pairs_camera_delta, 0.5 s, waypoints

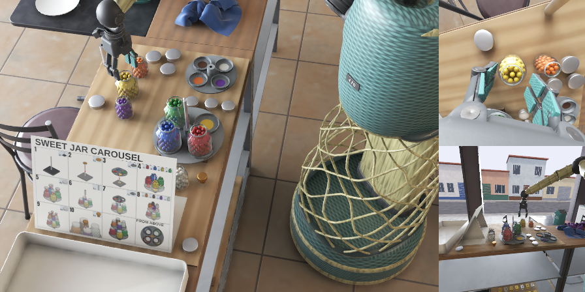R -323 -262 2010, 3 61 80, 67 -60 44, 65. Base. Camera 2388, -3 -60 -80

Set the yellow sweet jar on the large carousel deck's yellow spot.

position x=+1 y=+20 z=+26 | base forward=+0 left=+0 turn_left=+0.0
